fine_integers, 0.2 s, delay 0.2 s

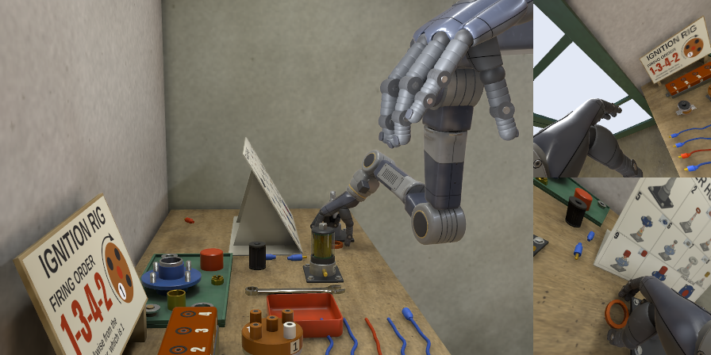R 211 -564 17, 0 0 -100, 89 -46 0, 61, tips 15 10 125, 24 85 125, 6 86 125, -10 40 65, -21 39 59. L 427 411 411, 0 0 -100, -100 0 0, 96, tips 15 12 123, 21 -106 124, 4 -106 125, -13 -107 122, -28 -104 102. Base. Camera 702 902 461, -20 -96 -17, -98 21 0
21067,-56387,1720,26799,16348,-50,6052,1488,1009,12451,2393,8544,12541,601,8579,12498,-1002,4014,6544,-2140,3889,5907,42661,41069,41067,22190,-22182,-10,9600,1504,1204,12307,2109,-10568,12423,399,-10621,12530,-1252,-10690,12154,-2812,-10437,10222,0,0,0

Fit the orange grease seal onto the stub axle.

21058,-56320,1326,26797,16347,-59,6140,1485,941,12450,2393,8357,12540,602,8386,12495,-1011,4044,6614,-2079,3929,5975,42658,41065,41070,22197,-22189,-3,9600,1504,1204,12307,2109,-10568,12423,399,-10621,12530,-1252,-10689,12155,-2812,-10437,10222,-1,1,2
